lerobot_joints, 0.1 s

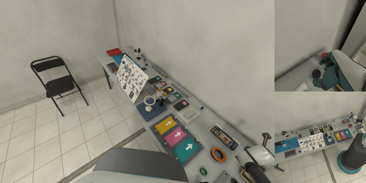R joints -16 47 65 -3 -46 140, 274 -721 56, 47 -19 -86, -39 -92 0, 30, tips 15 16 125, 15 78 125, 6 44 74, -10 40 66, -22 39 60. Torso joints 444. Base. Camera 67 2 783, 65 7 -76, 10 -99 0
{"j1.pos": -15.9, "j2.pos": 46.8, "j3.pos": 64.6, "j4.pos": -2.6, "j5.pos": -45.8, "j6.pos": 139.8, "grip.pos": 31, "thumb_x.pos": 14.6, "thumb_y.pos": 15.7, "thumb_z.pos": 124.7, "index_x.pos": 15.1, "index_y.pos": 78.0, "index_z.pos": 125.4, "middle_x.pos": 6.2, "middle_y.pos": 43.6, "middle_z.pos": 74.1, "ring_x.pos": -10.0, "ring_y.pos": 40.1, "ring_z.pos": 66.4, "little_x.pos": -21.7, "little_y.pos": 39.1, "little_z.pos": 59.7, "t1.pos": 443.8, "forward.pos": 0.0, "left.pos": 0.0, "turn_left.pos": 0.0}

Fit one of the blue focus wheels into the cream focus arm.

{"j1.pos": -10.8, "j2.pos": 43.9, "j3.pos": 58.0, "j4.pos": -5.3, "j5.pos": -42.7, "j6.pos": 137.6, "grip.pos": 31, "thumb_x.pos": 14.7, "thumb_y.pos": 15.6, "thumb_z.pos": 124.7, "index_x.pos": 14.9, "index_y.pos": 77.7, "index_z.pos": 124.7, "middle_x.pos": 6.2, "middle_y.pos": 43.6, "middle_z.pos": 73.6, "ring_x.pos": -10.0, "ring_y.pos": 40.9, "ring_z.pos": 65.9, "little_x.pos": -21.3, "little_y.pos": 38.4, "little_z.pos": 59.7, "t1.pos": 443.8, "forward.pos": 0.0, "left.pos": 0.1, "turn_left.pos": 0.0}
